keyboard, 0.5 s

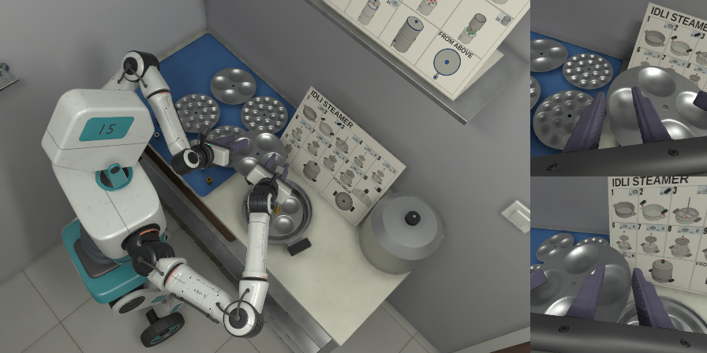R 125 1304 737, 25 54 80, 81 33 -48, 39. L -6 1307 813, 55 54 63, 83 -32 -46, 39. Base. Camera 2394, 5 88 46, 100 -6 0

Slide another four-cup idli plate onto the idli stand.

R> x1 L> x1 B 0 0 -0.8
